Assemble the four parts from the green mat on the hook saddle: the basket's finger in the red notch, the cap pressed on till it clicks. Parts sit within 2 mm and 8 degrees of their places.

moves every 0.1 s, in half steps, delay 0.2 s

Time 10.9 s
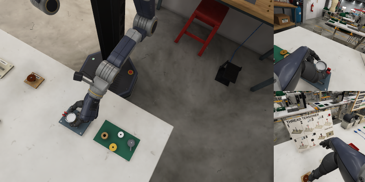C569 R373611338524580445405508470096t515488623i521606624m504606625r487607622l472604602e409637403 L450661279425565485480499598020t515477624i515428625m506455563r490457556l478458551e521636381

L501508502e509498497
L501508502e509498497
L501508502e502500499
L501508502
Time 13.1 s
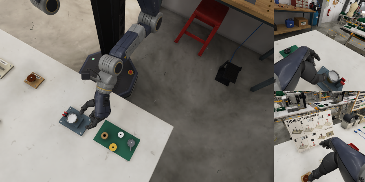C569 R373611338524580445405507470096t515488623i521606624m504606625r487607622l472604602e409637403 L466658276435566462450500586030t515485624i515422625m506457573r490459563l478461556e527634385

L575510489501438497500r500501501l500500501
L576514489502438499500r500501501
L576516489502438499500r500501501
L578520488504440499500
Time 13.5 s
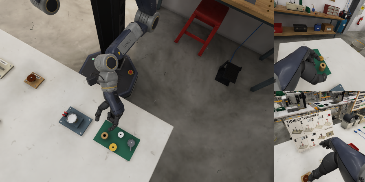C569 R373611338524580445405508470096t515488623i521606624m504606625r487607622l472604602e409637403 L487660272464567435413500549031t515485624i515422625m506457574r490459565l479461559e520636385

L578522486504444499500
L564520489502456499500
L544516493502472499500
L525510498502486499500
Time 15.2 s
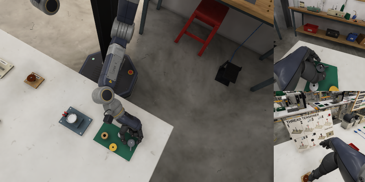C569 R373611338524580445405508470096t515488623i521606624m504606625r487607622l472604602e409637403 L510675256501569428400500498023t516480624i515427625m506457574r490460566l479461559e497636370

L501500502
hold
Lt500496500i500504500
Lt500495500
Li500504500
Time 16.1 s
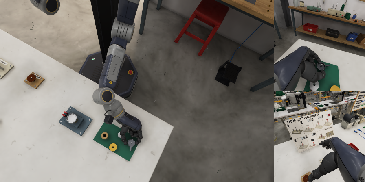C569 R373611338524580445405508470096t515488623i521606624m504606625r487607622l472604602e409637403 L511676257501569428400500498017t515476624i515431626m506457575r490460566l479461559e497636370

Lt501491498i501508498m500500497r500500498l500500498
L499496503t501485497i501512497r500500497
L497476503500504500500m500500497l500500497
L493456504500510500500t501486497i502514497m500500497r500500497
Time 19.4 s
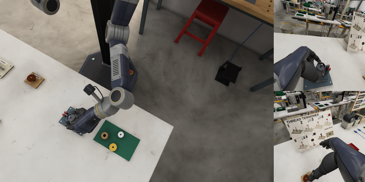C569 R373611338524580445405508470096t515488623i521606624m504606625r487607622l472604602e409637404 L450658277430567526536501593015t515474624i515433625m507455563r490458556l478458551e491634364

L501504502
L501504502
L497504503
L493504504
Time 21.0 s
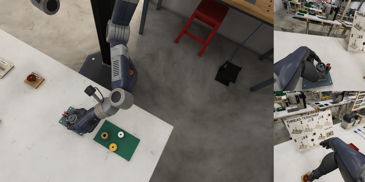C569 R373611338524580445405508470096t515488623i521606624m504606625r487607622l472604602e409637404 L450661277429566526536501593018t515476624i515431625m507455563r490458556l478458551e492635365

L501482502t499506500i499494500m500501505r500500503l500501501
L503468501t500504500i500496500m500502507r500501504l501502505
L518466498498498501500t500501500m500501509r500501507l500501504
L539476495500494500500l500501503
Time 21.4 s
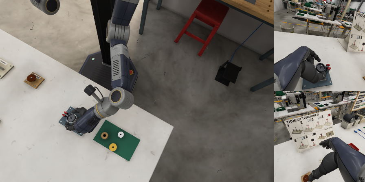C569 R373611338524580445405508470096t515488623i521606624m504606625r487607622l472604602e409637404 L450659278429566526536501593025t515481624i515426625m507456565r490459558l478459552e492635365

L564488491499488498500m500499504r500500504l500500502
L584498486499484498500r500500502
L594506485499482498500r500500502l501500502
L596510484499478496500m500500501e504500492
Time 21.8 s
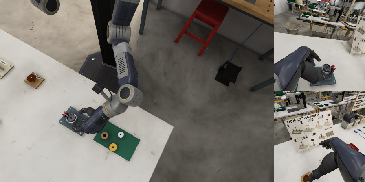C569 R373611338524580445405508470096t515488623i521606624m504606625r487607622l472604602e409637404 L461655275428567521529501596025t515481624i515425625m507457573r490459564l478460556e493635364

L594514485501476496500l500500502
L592516486501476496500r500500501
L592520486499476496500
L592522486499476498500l501501501
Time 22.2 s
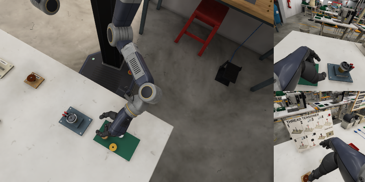C569 R373611338524580445405508470096t515488623i521606624m504606625r487607622l472604602e409637403 L484658270428569507510501599025t515481624i515425625m507456574r490460566l478460559e494635362

L590526486501478497500
L584528486501482496500
L566524490501486496500
L547518495499490498500
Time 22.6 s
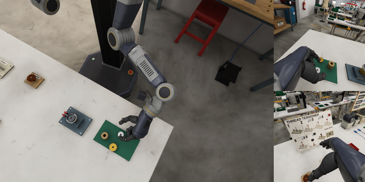C569 R373611338524580445405507470096t515488623i521606624m504606625r487607622l472604602e409637403 L504664266429570495494500600025t515481624i515425625m507456574r490460566l479461560e496634357

L525508498
hold
hold
hold
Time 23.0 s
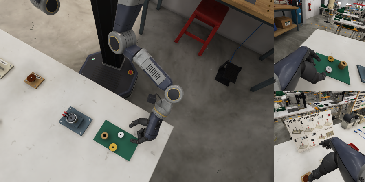C569 R373611338524580445405507470096t515488623i521606624m504606625r487607622l472604602e409637403 L511666265430570492489501599025t515481624i515425625m507456574r490460566l479461560e497633354

hold
hold
L480506498t500498500i500502500
L461514496t500493499i500507499m500500499r500500498l500500499
L453526497t500498500i500502500m499500500r500500499l500499500e489504525
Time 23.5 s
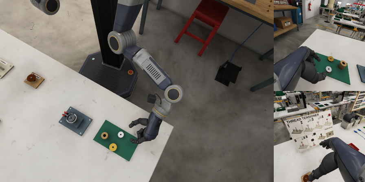C569 R373611338524580445405507470096t515488623i521606624m504606625r487607622l472604602e409637403 L510667265430571492489501599025t515481624i515425625m507456574r490460566l479461560e496633355

L455536498502498499500t501493499i501507499m500500499r500500499l500500499e491502522
L471538501t500499500i500501500m500500501r500500501l500500501
L490534501t500501500i500499500
L500520500
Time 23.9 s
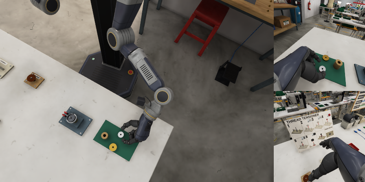C569 R373611338524580445405507470096t515488623i521606624m504606625r487607622l472604602e409637404 L501672264430571492489500599019t515477624i515429625m506457574r490460565l479461559e495634359

hold
Lt499502501
Li499498501
Lt499498501i499502501
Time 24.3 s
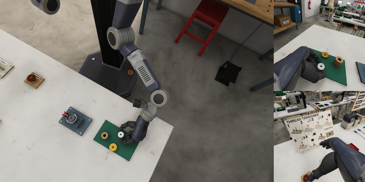C569 R373611338524580445405507470096t515488623i521606624m504606625r487607622l472604602e409637404 L500677264430571492489500599018t516476624i516430625m506457574r490460566l479461560e495634359

Lt499496500i499503500
Lt499495500i500505500
L499502503500500500500t499494500i500507500
Lt499494500
Lt499494499i500508499
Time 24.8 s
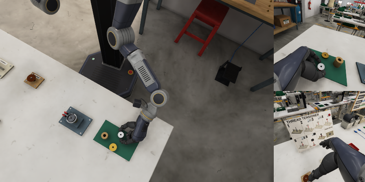C569 R373611338524580445405508470096t515488623i521606624m504606625r487607622l472604602e409637404 L500677264430571492488500599013t516473625i515432626m506457574r490460566l479461560e495634359

Lt499498499i500509499
Lt500495499i501508498m500500499l500500499
L499500504t500491498i501512497m500500497r500500497l500500498
L497480505t501486496i502515495l501500497
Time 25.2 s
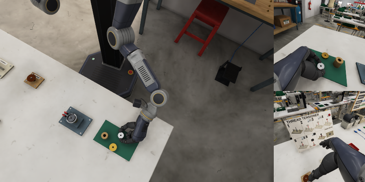C569 R373611338524580445405508470096t515488623i521606624m504606625r487607622l472604602e409637404 L500676263430571491488501599011t515471625i515435627m506457574r490460566l479461560e495634359

L492454507m500500497r500500497
L473430509t501490497i502510497m500500497r500500497l501499497
L453420516t500492498i501508498m500500497r500500497
L433424521t500493498i501507498m500500497r500500497l500500498
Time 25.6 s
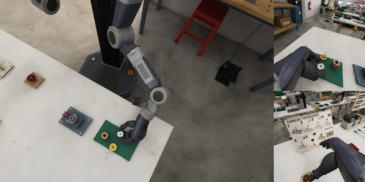C569 R373611338524580445405507470096t515488623i521606624m504606625r487607622l472604602e409637404 L499670264430571492488500599009t515471625i515437626m507456571r490460563l479461557e495635361

L419438523t501491498i501508498m500500497r500499497l500500498
L409452525t501489497i501509497m500500497l500500498
L404464528t501488497i501511497m500500497r500499498l500499498
L400476530t501487497i502512497m500500497r500499498l500499498
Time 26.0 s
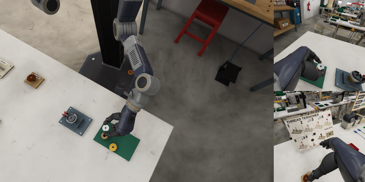C569 R373611338524580445405508470096t515488623i521606624m504606625r487607622l472604602e409637404 L483655269430571492488500599010t515471625i515436626m507456567r490459559l479460554e499636372

L400486530t501486496i502513496
L406496528m500499498r499499498
L417504524t501491498i502510497l500499499
L444514517t501492498i501509498
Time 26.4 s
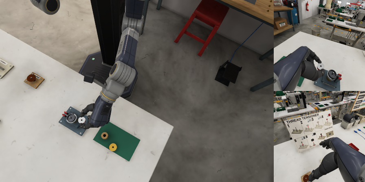C569 R373611338524580445405508470096t515488623i521606624m504606625r487607622l472604602e409637404 L460650275430571492489500599009t515470624i515436626m507456564r490458557l478459552e507637379

L473522509t501494499i501507499m500500501r500500501l500500501
L493516504i501507498m500501502r500500502
Lm500501503l501501502
hold
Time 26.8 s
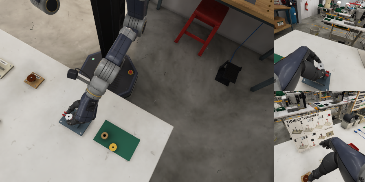C569 R373611338524580445405508470096t515488623i521606624m504606625r487607622l472604602e409637404 L450654278430571492489500599010t516471625i515436626m507455564r490458557l478459552e510637380

hold
hold
L498500501
L496502501
L499506503
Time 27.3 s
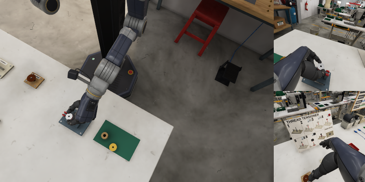C569 R373611338524580445405508470096t515488623i521606624m504606625r487607622l472604602e409637404 L450654278430571492489500599010t516471625i515436626m507456566r490458558l478459553e510637380

L501508502
L501510502
L501510502
L501510502t500492498m500500501r500501501
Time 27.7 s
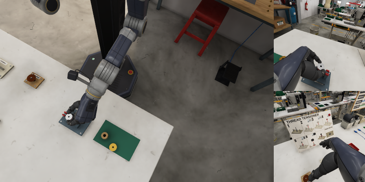C569 R373611338524580445405508470096t515488623i521606624m504606625r487607622l472604602e409637404 L449656278430571492489500599010t516472625i515436626m507456566r490458558l478459553e511637380

L501508502
L501508502
L501508502
hold
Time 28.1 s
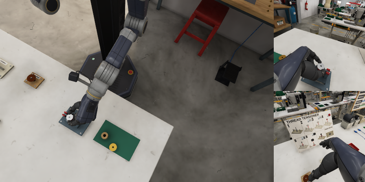C569 R373611338524580445405508470096t515488623i521606624m504606625r487607622l472604602e409637404 L449658278430571492489500599010t516471625i515436626m507456567r490459559l478460553e511637380

hold
L501500502
hold
Li500506499
Lt500498500i500500501
Lt500511502i499484502m499500502r500500501l500500501
